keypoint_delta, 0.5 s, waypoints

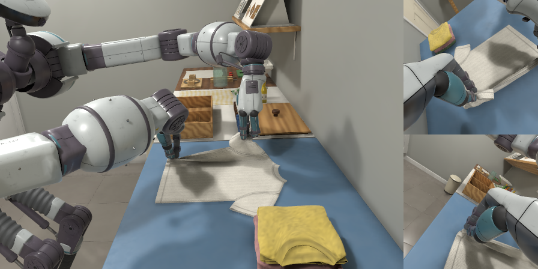R -117 431 939, -1 97 23, 3 -23 97, 0, tips 19 53 151, 31 61 154, 5 58 153. L 116 372 935, 0 97 26, 4 -26 96, 0, tips 22 -50 154, 31 -66 156, 4 -58 153. Base. Camera 479, -2 37 93, 100 5 0

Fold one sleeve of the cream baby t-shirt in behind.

R498501486503497513503495512t506529487i497479489m501492495 L499505469499495511499497512t505463483i497526488m503508495
